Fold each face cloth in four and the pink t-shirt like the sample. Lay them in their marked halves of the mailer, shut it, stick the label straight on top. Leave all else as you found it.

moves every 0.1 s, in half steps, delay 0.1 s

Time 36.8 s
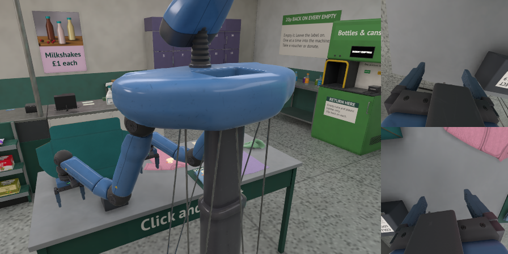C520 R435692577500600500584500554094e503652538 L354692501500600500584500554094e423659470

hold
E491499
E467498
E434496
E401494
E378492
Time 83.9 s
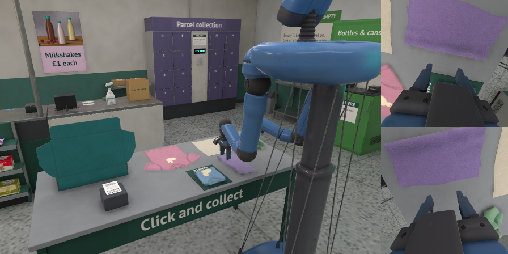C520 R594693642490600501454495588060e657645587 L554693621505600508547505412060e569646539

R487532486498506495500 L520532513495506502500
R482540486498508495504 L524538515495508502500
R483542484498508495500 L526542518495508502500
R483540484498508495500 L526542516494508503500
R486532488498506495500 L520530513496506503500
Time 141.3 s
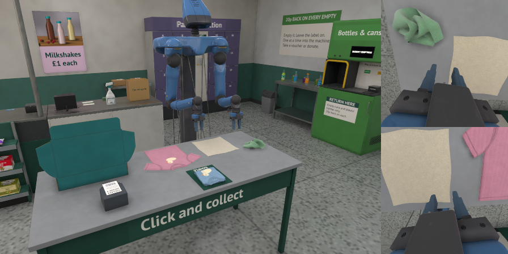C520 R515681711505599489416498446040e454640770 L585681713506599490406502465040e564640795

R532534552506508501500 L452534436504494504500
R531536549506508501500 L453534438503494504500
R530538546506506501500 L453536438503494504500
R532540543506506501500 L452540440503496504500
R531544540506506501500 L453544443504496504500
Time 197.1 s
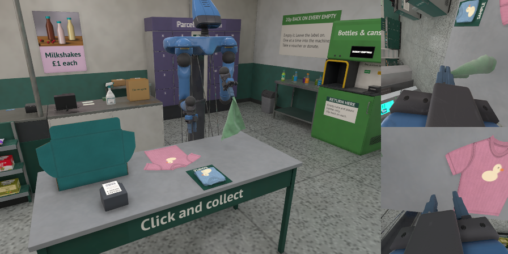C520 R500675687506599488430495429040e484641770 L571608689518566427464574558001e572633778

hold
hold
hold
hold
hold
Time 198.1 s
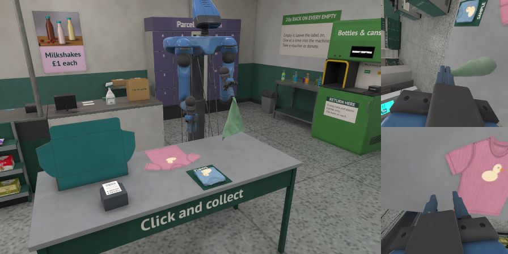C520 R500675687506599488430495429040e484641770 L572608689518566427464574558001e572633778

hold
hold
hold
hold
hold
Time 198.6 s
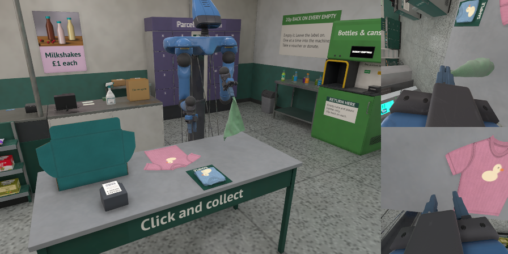C520 R500675687506599488430495429040e484641770 L572608689518566427464574558001e572633778

hold
hold
hold
hold
hold
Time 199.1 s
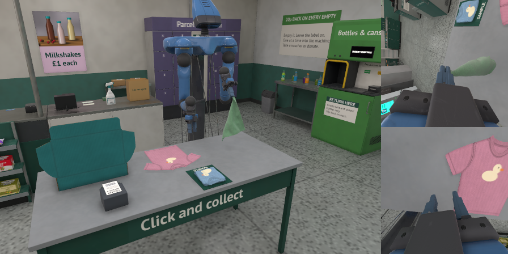C520 R500675687506599488430495429040e484641770 L572608689518566427464574558001e572633778

hold
hold
hold
hold
hold
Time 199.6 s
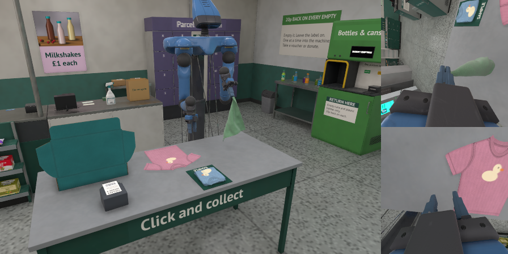C520 R500675687506599488430495429040e484641770 L572608689518566427464574558001e572633778

hold
hold
hold
hold
hold
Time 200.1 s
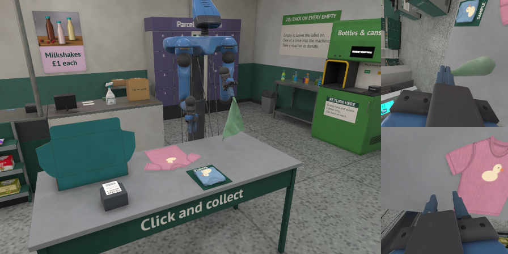C520 R500675687506599488430495429040e484641770 L572608689518566427464574558001e572633778

hold
hold
hold
hold
hold
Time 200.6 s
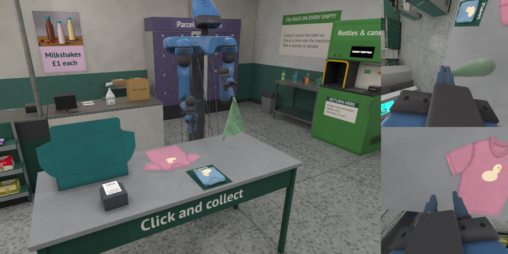C520 R500675687506599488430495429040e484641770 L572608689518566427464574558001e572633778

hold
hold
hold
hold
hold
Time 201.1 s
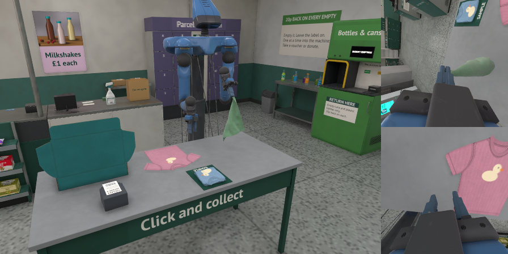C520 R500675687506599488430495429040e484641770 L572608689518566427464574558001e572633778

hold
hold
hold
hold
hold
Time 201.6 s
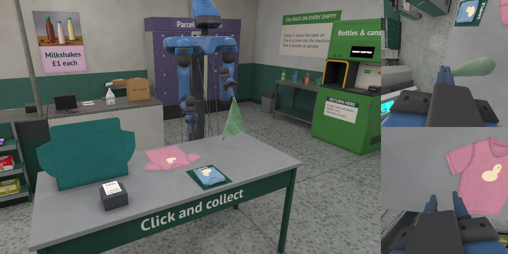C520 R500675687506599488430495429040e484641770 L572608689518566427464574558001e572633778

hold
hold
hold
hold
hold
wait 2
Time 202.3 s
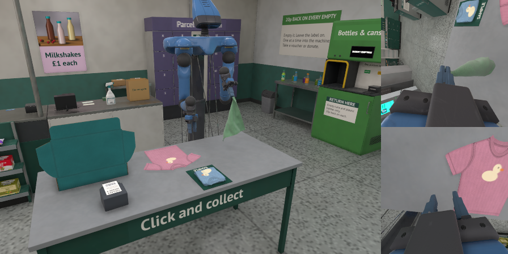C520 R500675687506599488430495429040e484641770 L572608689518566427464574558001e572633778

R497498501 L496498498497494505500
L491498496496488513500
R496498503 L487500496496484521500
R494498504 L485500495496480522500
R494498504 L486500493495480524500
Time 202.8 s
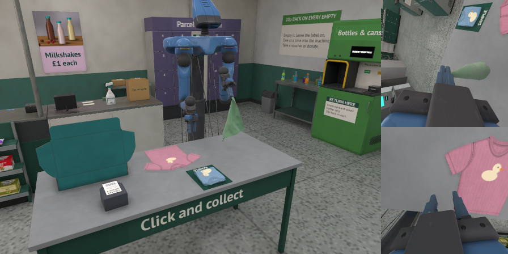C520 R499675688506599487430495429040e483641770 L569608688518566427448569550001e570632777

R494498504 L486500493494480526500
R495496502 L485498495496480527500
R496496503 L485498495497480525500
R496496503 L486500493495478524500
R494498504 L486500493494478526500
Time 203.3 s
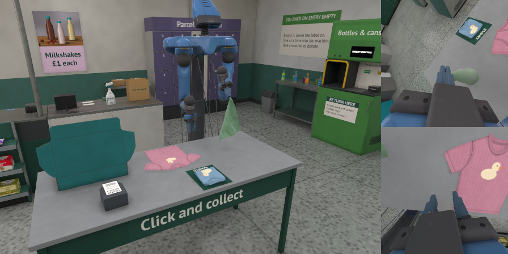C520 R498674688506599487430495429040e483641771 L565608686517567428424556534001e569631776

R494498504 L486500493494480526500
R494498504 L486498493495480524500
R495496502 L485498495497480525500
R495496502 L487500496496480527500
R495498502 L487500494494480526500
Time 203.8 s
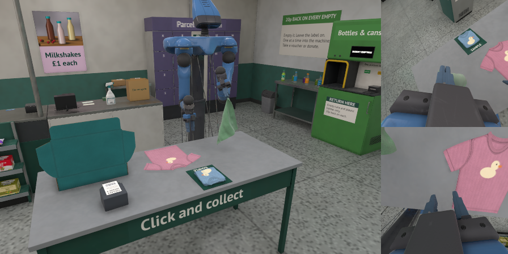C520 R496673689506599488430495429040e483641771 L561607684514567428409538517001e568630774

R494498504 L486500493495480524500
R494496504 L486498493497480525500
R496496504 L486498493497478525500
R496498503 L486500493495478524500
R495498502 L486500493494480526500
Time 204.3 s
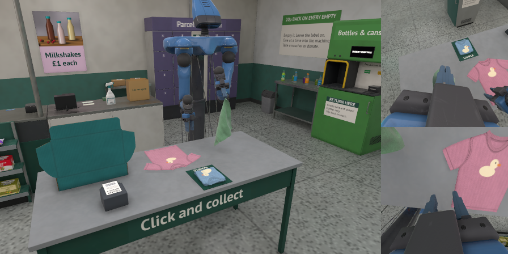C520 R495673690506599487430495429040e483641772 L557608682513567427401513494001e566629773

R494498504 L486500493496480527500
R494498504 L485500495498480526500
R494498504 L487500496498480526500
R496498504 L487500494498480526500
R496496503 L486500493498480526500
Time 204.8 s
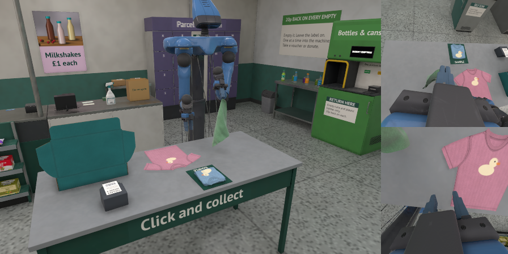C520 R493672691506599487430495429040e483641773 L553608680510568428404487475001e565628772

R495496502 L485502495498480526500
R495498502 L485504495498480526500
R494498504 L486504493498480526500
R494496504 L486502493498480526500
R494496504 L486502493498480526500
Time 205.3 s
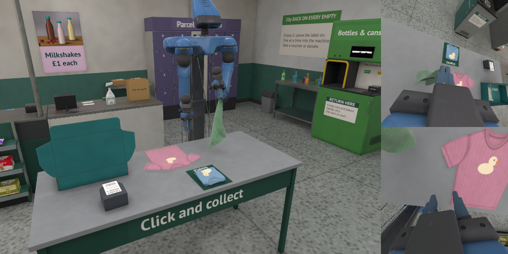C520 R492672691506599488430495429040e484641773 L549609678507569428415466459001e564628771

L486502493498480526500
R496498503 L487502494498480526500
R494498504 L487504494498480526500
R494496504 L485504495498480526500
R495496502 L485504495498480526500
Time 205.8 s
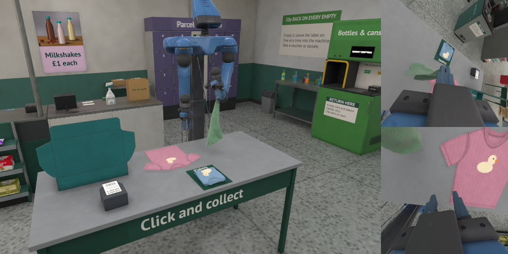C520 R490671692506599488430495429040e484641774 L545610676504570428439445444001e563627770

R495498502 L487504494498480526500
R494498504 L487504494498480526500
R496498504 L486504493497480523500
R496498503 L489504495497484519500
R497498501 L493502496500490513500
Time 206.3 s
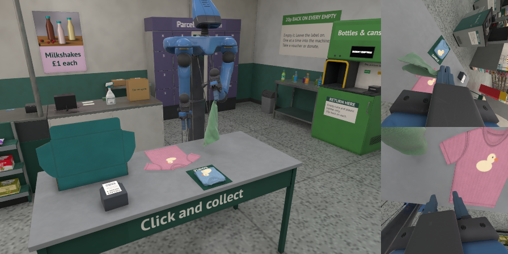C520 R489670693506599487430495429040e484641775 L542611674501569427464433436001e562627770

L496500500501494507500
hold
L500500500
hold
hold
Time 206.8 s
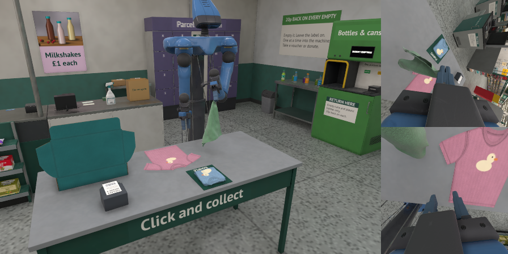C520 R488670693506599488430495429040e484641775 L541611674501569428468432434001e562626769

hold
hold
hold
hold
hold
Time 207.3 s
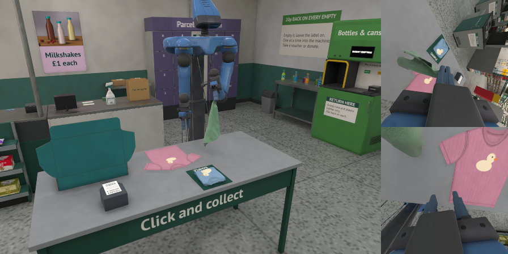C520 R488670693506599488430495429040e484641775 L541611674501569428467432435001e562626769

hold
hold
hold
hold
hold
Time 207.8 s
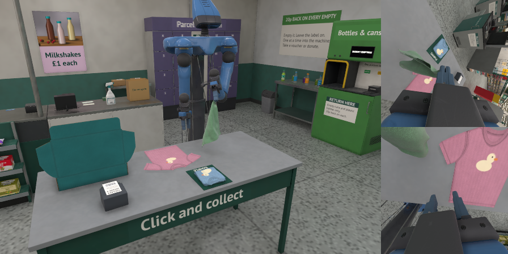C520 R488670693506599488430495429040e484641775 L541611674501569428467432435001e562626769

hold
hold
hold
hold
hold
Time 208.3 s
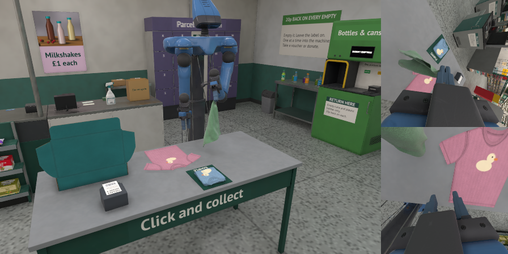C520 R488670693506599488430495429040e484641775 L541611674501569428467432435001e562626769

hold
hold
hold
hold
hold
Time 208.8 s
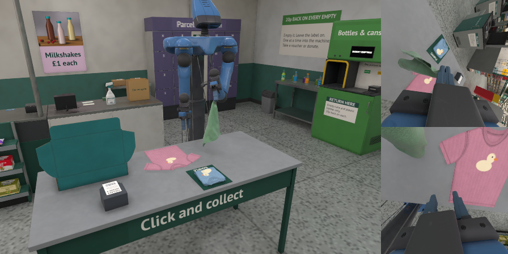C520 R488670693506599488430495429040e484641775 L541611674501569428467432435001e562626769

hold
hold
hold
hold
hold
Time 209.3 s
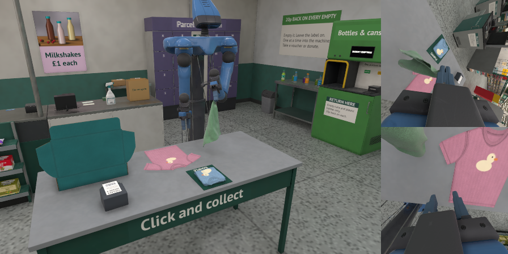C520 R488670693506599488430495429040e484641775 L541611674501569428467432435001e562626769

hold
hold
hold
hold
hold
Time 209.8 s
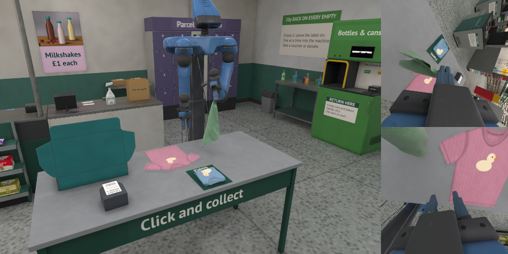C520 R488670693506599488430495429040e484641775 L541611674501569428467432435001e562626769

hold
hold
hold
hold
hold
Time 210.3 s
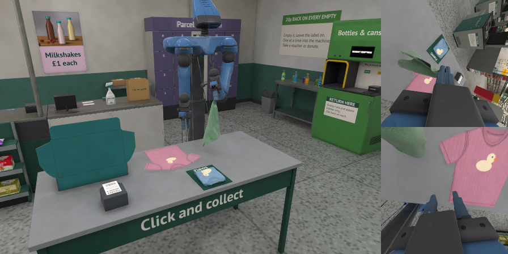C520 R488670693506599488430495429040e484641775 L541611674501569428467432435001e562626769

hold
L519500480498500499500
L538500459496500498500
L552500445496500500500
L558502442
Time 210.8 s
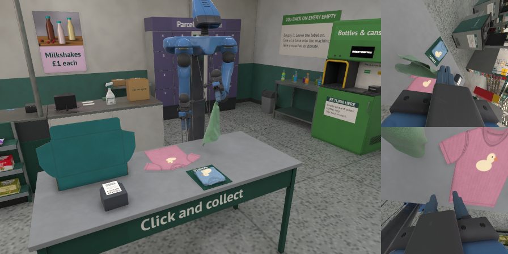C520 R488670693506599487430495429040e484641775 L548611666501568426467431436001e565625766

L553502448498500499500
L541504462
R499498502 L526506479
L514514494
L506532501
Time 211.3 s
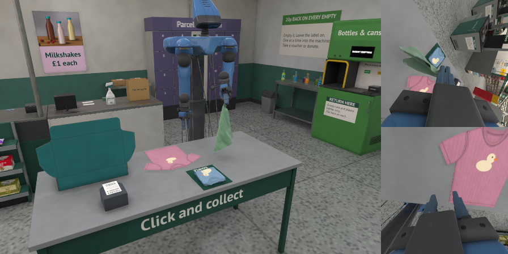C520 R489670693506599488430495429040e484641775 L558613657502567426467430436001e569623762

L504550506504500502500
L505554509505500503500
L507552512505500503500
L507548526506500501500
L507544544509500500500
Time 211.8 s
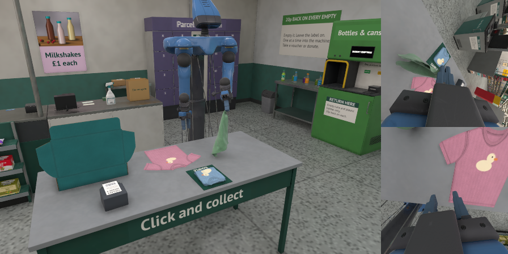C520 R489670693506599488430495429040e484641775 L560628661501570429467433433001e572628769

L506542559509500500500
L509544567509500500500
L510550570512500499500
L511554568513500500500
L509558567513500500500
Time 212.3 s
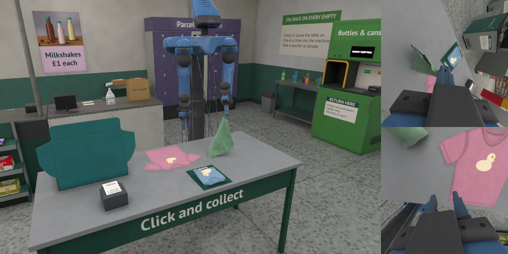C520 R488670693506599488430495429040e484641775 L562641678501577436467440427001e574635784

L508564569516500499500
L506568572518500500500
L507570575518498500500
L509572576518498500500
L507572575518500500500
